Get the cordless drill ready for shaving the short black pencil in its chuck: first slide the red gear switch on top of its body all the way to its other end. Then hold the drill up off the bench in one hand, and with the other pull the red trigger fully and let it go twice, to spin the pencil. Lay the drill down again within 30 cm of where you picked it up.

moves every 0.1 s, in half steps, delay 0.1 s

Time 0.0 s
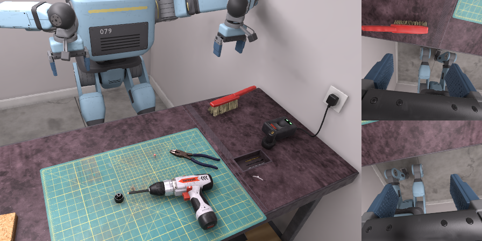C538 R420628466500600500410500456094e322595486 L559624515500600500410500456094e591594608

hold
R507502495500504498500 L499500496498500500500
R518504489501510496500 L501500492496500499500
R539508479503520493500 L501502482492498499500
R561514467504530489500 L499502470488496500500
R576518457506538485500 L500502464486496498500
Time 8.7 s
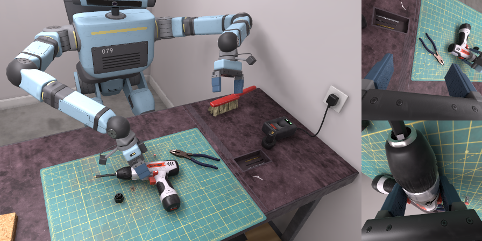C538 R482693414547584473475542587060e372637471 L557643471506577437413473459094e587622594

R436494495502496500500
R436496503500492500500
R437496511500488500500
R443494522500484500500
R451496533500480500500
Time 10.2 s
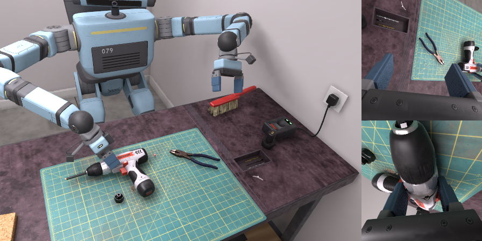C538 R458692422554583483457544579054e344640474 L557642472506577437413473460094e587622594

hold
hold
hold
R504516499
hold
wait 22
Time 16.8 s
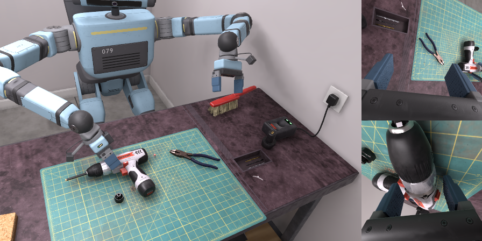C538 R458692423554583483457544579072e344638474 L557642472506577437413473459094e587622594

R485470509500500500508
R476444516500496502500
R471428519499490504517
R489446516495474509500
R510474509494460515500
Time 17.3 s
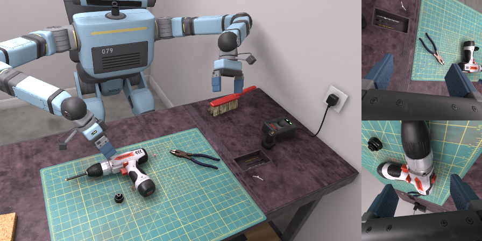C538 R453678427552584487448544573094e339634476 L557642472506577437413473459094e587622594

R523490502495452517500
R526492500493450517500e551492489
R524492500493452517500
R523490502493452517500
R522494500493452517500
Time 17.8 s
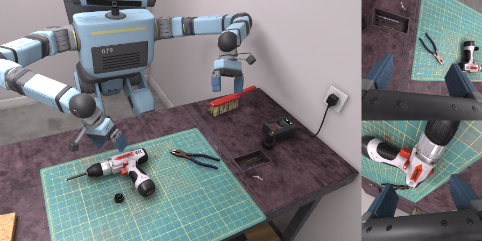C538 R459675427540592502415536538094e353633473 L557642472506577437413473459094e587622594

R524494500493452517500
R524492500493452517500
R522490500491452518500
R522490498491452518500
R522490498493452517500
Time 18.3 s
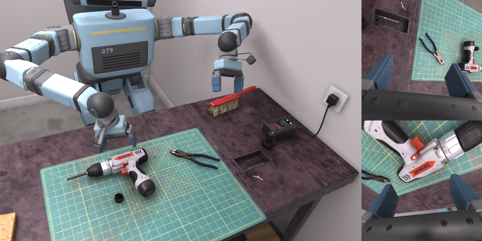C538 R465673427521597510403521492094e369631472 L557642472506577437413473459094e587622594

R522492498493452517500
R522492498493454517500e562484508
R520492499493456517500
R518492497492460515500
R514496498496470511500
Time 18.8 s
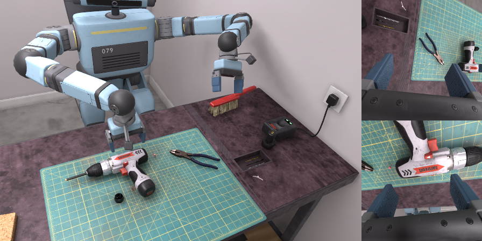C538 R471671426501600508413504451094e385628474 L557642472506577437413473459094e587622594

R508496499497482507500
hold
hold
R500500500500500500500
hold
R502502498500500500486
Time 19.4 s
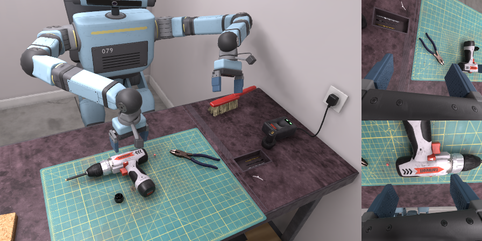C538 R472670426497600506417501444094e388628475 L557642472506577437413473459094e587622594

R505510491498500498500
R511520480493500495500
R520536464488500492500
R526550451486500490500
R530560446484500489500
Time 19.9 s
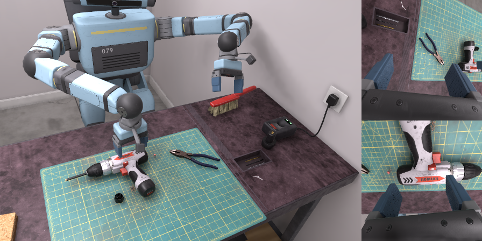C538 R476676420501600500417501444080e392633475 L557642472506577437413473459094e587622594

R528564449484500489500
R522568460487498492500
R514568473491500495500
R506558489495500497500
R502542498
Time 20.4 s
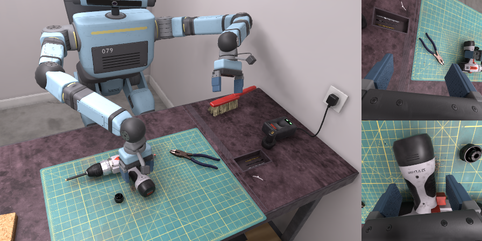C538 R481694410509599490418501443080e397643475 L557642472506577437413473459094e587622594

R500524500
R500512502
R500506500
hold
hold
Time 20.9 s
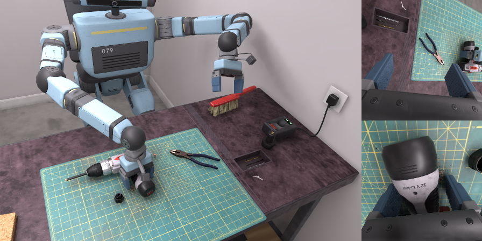C538 R481699410509599489418501443080e397645475 L557642472506577437413473459094e587622594

R500498500500500500460
R500498500500500500460
R500500500500500500460
R500500500500500500460
R500500500500500500490
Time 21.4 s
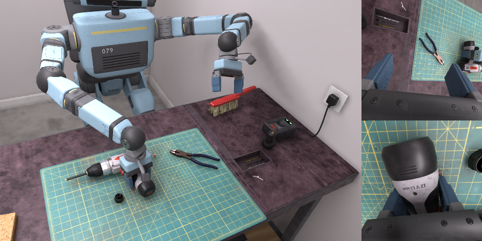C538 R481699410509599489418501443052e397645475 L557642472506577437413473459094e587622594

R500500500500500500490
R500500500500500500490
hold
hold
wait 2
R498492502494500501500
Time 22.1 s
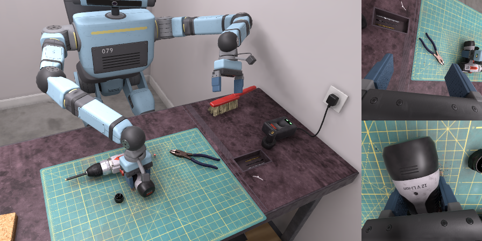C538 R481699410509599489418501443052e397645475 L557642472506577437413473459094e587622594

R497482505490500502500
R495464509482500501500
R492450513475500498500e457444497
R489444520473500494500e445442497
R486446525472502492500e437446500
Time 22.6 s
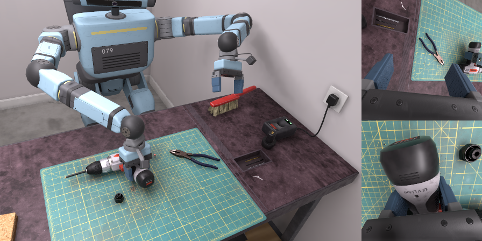C538 R480690413512595472418494444052e387635473 L557642472506577437413473459094e587622594

R485450531472502491500
R482450536470502491500 L500498498498500500500
R479448544468502489500 L495492485492500501500
R476450549465502488500 L492486467484502501500
R477462546467500485500 L482472440467504499500
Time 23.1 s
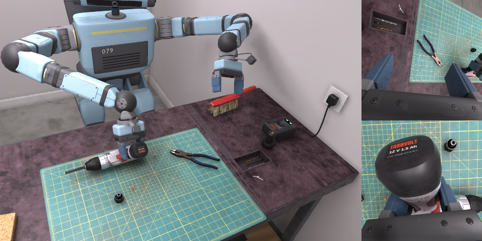C538 R474677423521581445415487449052e370621475 L556641468505573432412470462094e586623592

R480474538467500483500 L474458417455508497500e484508466
R483482531467500483500 L465452411449514498500e481510461
R485484529467500483500 L457446414445518499500
R485474529467500485500 L449442423445520499500
R487454529469500487500 L438444433447524499500
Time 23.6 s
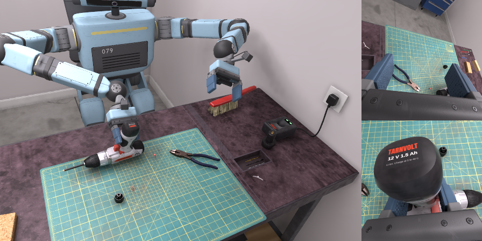C538 R470672432532556424413486453052e358618476 L546628445494535406409460490094e581628581

R488422524476498490500 L431444449451530498500
R490396526485496494500 L426446460453532496500e475520458
R492384534491488497500 L418452471455536495500e472494468
R492390546494478499500 L410460481457540497500e459440474
R489402555494470501500 L410466493459540497500e450414478
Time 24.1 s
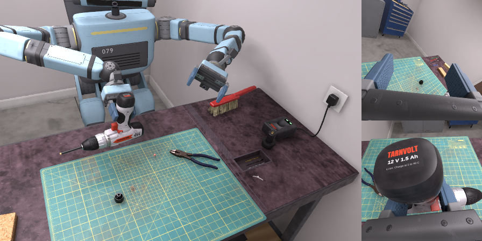C538 R467650439541544420415486448052e351611480 L528616434468498405411466531094e576630573

R488410561494464503500 L408474505464544492500e449436474
R490416562494462503500 L411488515468546491500e456470469
R492418562496462503500 L410500521472548491500
R490420562496462503500 L412508529476550490500
R488418563496462501500 L411516537480552487500
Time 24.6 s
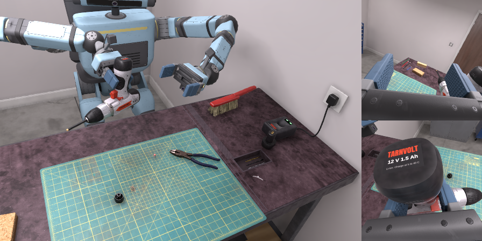C538 R464625458568543440441483421052e333603490 L500613437427475436436491576094e561617563

R489418565494462501500e460484529 L418524544484552487500
R491418564494462501500e466486526 L425534549486552486500
R492426558496466501500e473494519 L434540554487552484500
R490436548496472501500e482500511 L440546555491552481500
R493454534496480501500e488502504 L449552557494554479500
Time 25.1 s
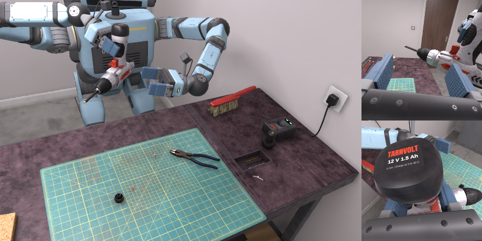C538 R461606474583543464470481407052e324601495 L480623450403483482481508598094e551618555

R495470519496486501500e494502501 L459554558496552478500
R499486508 L470552552499546480500
L479546544501540484500
L487532531500528488500
L493518519499516492500
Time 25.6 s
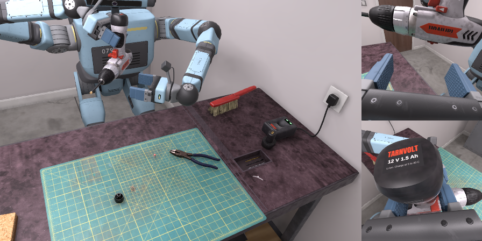C538 R461602476585543469476481405052e323601495 L472636463402500522521508597094e542620549

R498494502 L498506511499508496500
hold
hold
hold
R498494502496500499500
hold
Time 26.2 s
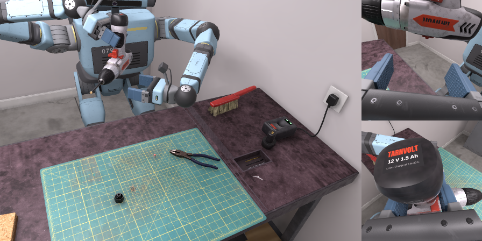C538 R461602476585543469475480405052e323601495 L472637464403502525525508596094e541620548

L499498504
hold
hold
L500498500
Le494492501
hold
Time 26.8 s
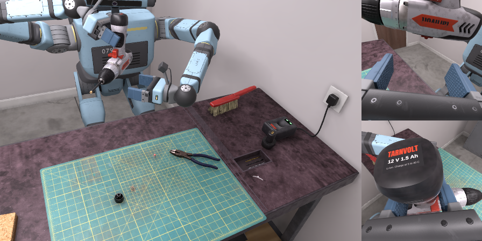C538 R461602476585543469475480405052e323601495 L472637464403501525525508596094e541620548

L498498502
L498498502500500500460
L491498506500500500460
L481498507500500500460
L464498512502498498460
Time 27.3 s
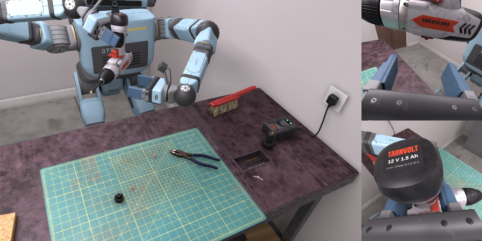C538 R461602476585543469475480405052e323601495 L471637465403502525525508596058e540619549

L450496518502496498471
L444492519
L448490519
L460488513502498498500
L475486508
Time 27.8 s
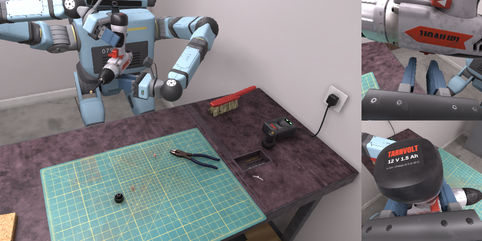C538 R461602476585543469475480405052e323601495 L457635469403502523523507597022e539614549

L487486506500500500500
L493490505
L496496503
hold
hold
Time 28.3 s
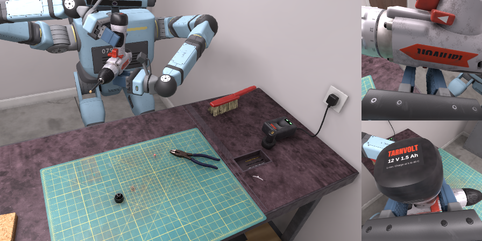C538 R461602476585543469475480405052e323601495 L455633469403503523523506597022e538613550

L498496498
L497496492
L496496487
L495494485
L495494483
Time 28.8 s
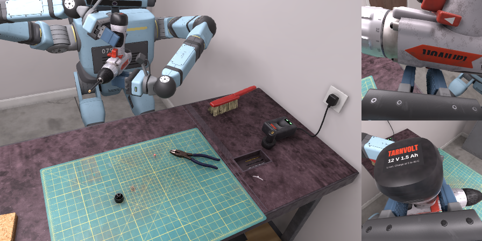C538 R461602476585542468475478406052e323601495 L454633467403503523523507597022e536615548

L495494483e478502491
L496494487
L496494490
L499494494
hold
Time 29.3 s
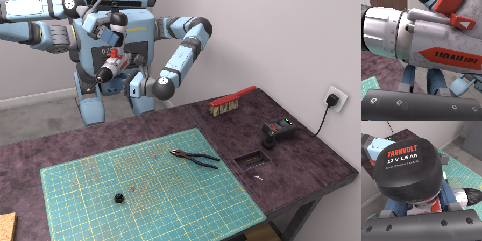C538 R461602476585542467475477406052e323601496 L453632464403503523523507597023e532616546

hold
hold
L507506503498500500500
L517516505492500503500
L538512498473500507500
L555500489451500512478
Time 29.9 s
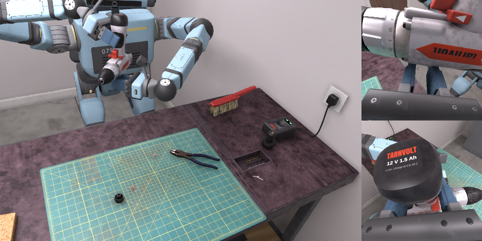C538 R461602476585543469475480405052e323601495 L457634464403503523523517596022e535618547

L560490486441500514500
L555488487440502514500e516520501
L536472488440502514500e504508499
L512456490440502514500e493500497
L498446490440502514500e485498494
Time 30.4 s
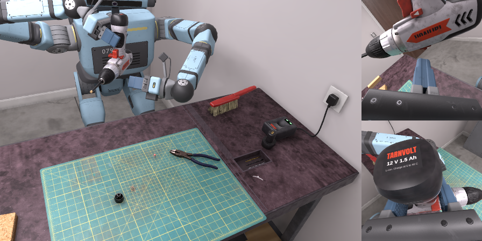C538 R461602476585543469475480405052e323601495 L469628460403503523518569570000e538621546

L492442491440502514500e481496493
L492440489442500516500e479494493
L492440491442500516500
L488442492440502514500
L481448495441502514500
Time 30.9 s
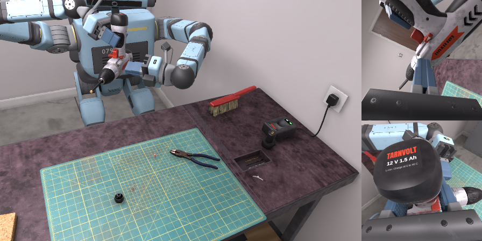C538 R461602476585543469475480405052e323601495 L467612457403502523507598520000e532620544

L457468507451500512500
L440486516463500510500
L444498519481500505500
L458500515494500501500
L475500508
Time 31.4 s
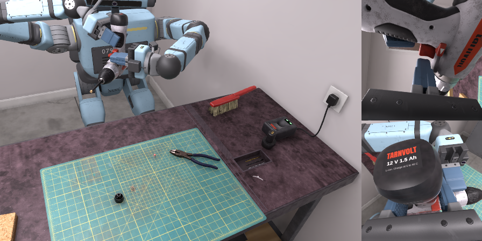C538 R461602476585543469475480405052e323601495 L454608460403502522500600492000e530618544

L487500506
L494500503
hold
hold
L501500508e507492505
L502500514e516490510
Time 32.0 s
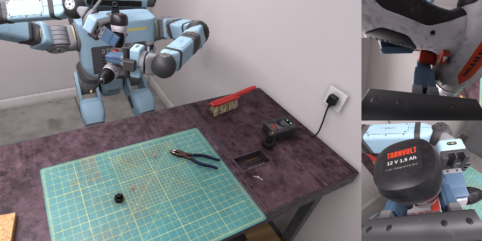C538 R461602476585543469475480405052e323601495 L452608460403502523500600492000e530617544

L503498520e522490512
L506500523e525490514
L506500525
L504498526
L504496522
